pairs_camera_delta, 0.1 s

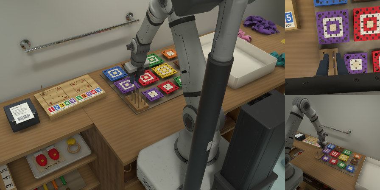R -40 -70 1450, -14 64 76, 83 -34 44, 17. Base. Camera 994, 2 -77 -64

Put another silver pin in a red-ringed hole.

position x=+2 y=+4 z=+3 rotation rx=-0.3 ry=+0.5 rz=+0.0 | base forward=+0 left=+0 turn_left=+0.0
